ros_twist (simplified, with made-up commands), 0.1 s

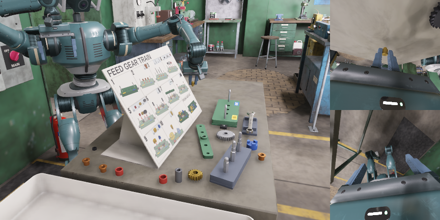R 328 -129 1084, 0 0 -100, 0 -100 0, 110. L 427 446 913, -51 23 -83, -42 -91 1, 16. Base. Camera 1454 -185 1274, -84 39 -39, 43 90 -2

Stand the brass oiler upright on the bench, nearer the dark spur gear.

right_twist: {linear: {x: 0.000, y: 0.000, z: 0.000}, angular: {x: 0.00, y: 0.00, z: 0.00}}
right_gripper: {position: 0.110}
left_twist: {linear: {x: 0.026, y: 0.025, z: -0.038}, angular: {x: 0.06, y: -0.02, z: 0.18}}
left_gripper: {position: 0.000}
cmd_vel: {linear: {x: 0.000, y: 0.000}, angular: {z: 0.00}}
